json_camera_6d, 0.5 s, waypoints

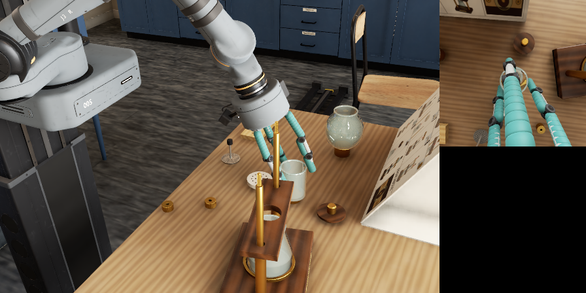R 155 51 978, 45 80 39, 27 30 -92, 60. Camera 638, -6 -85 -52
{"arm": {"position": [0.155, 0.051, 0.978], "rotation": [0.853, -0.514, 0.085, 0.271, 0.297, -0.916], "gripper": 0.060}}

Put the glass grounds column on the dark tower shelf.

{"arm": {"position": [0.138, 0.015, 0.943], "rotation": [0.854, -0.513, 0.082, 0.267, 0.297, -0.917], "gripper": 0.050}}
